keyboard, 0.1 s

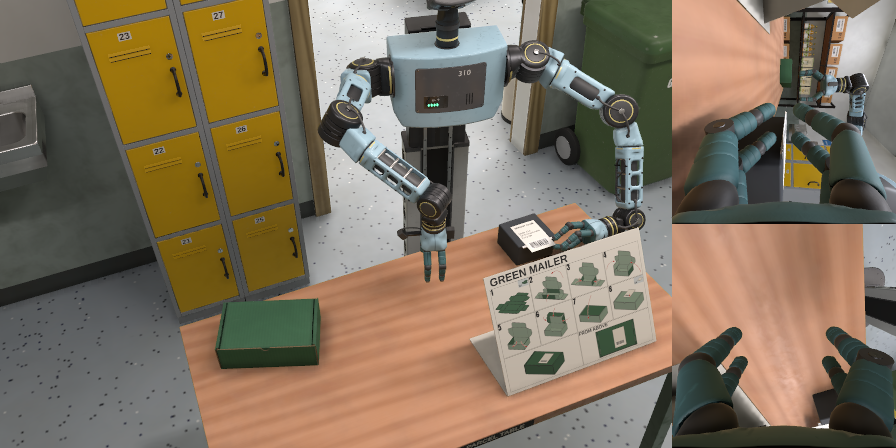R 153 1293 1311, 0 100 6, -1 -6 100, 87, tips 19 -52 131, 19 52 131, -19 53 131, -19 -51 132. L 517 1347 1401, -93 7 -35, -6 -100 -2, 17, tips 19 17 131, 19 -17 131, -19 -17 131, -19 16 131. Base. Camera 2223, -5 65 75, 100 8 0

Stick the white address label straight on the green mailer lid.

L> a4 s1 x1 thumb 0 1 1 index 0 -2 1 middle 0 -2 1 ring 0 3 0
